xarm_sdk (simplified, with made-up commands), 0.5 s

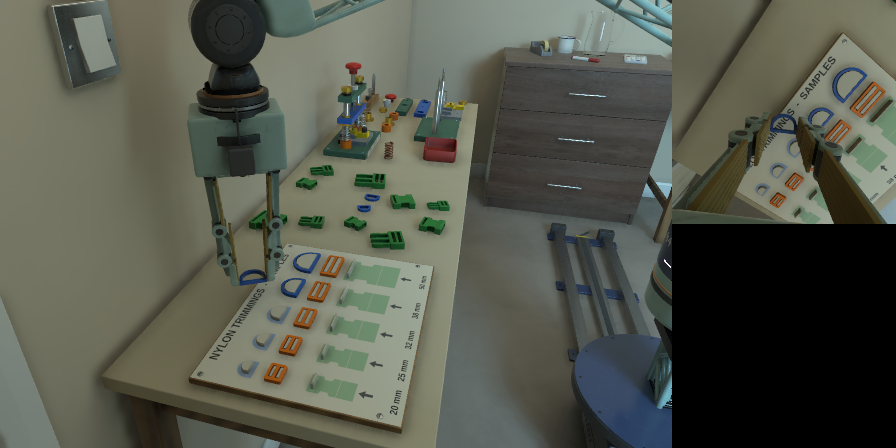R 902 583 70, -2 0 -100, -87 -50 1, 40. Camera 605 1147 484, 24 -84 -48, -96 -28 1
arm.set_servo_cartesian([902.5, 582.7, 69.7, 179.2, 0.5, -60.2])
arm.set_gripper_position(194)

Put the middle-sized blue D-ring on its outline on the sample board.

arm.set_servo_cartesian([873.0, 600.2, 69.2, 179.1, 2.9, -19.4])
arm.set_gripper_position(167)
